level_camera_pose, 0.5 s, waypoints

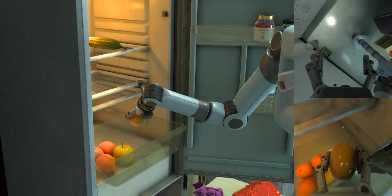R -45 532 1455, -28 63 72, 93 0 36, 69. L 208 81 319, 0 100 0, -10 0 99, 104. Camera 700, 0 30 96, 100 0 0
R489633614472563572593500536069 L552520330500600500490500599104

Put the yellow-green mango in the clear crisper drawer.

R486659622472564572593500536064
